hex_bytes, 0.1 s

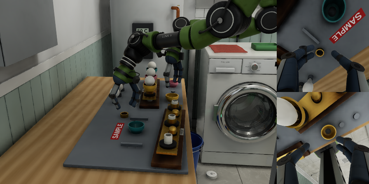R 145 358 1162, -1 100 -1, 55 1 83, 70, tips 0 -44 145, 12 43 147, -12 43 147. L -55 392 988, 0 100 -1, -85 0 -53, 44, tips 0 31 145, 12 -30 146, -12 -30 146. Base. Camera 470, 0 33 94, 100 1 0

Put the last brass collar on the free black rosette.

88390680B8008008007058008008008008008008008008007B37E782F7FE7FB80FA5C800800800800800800800800800800800800
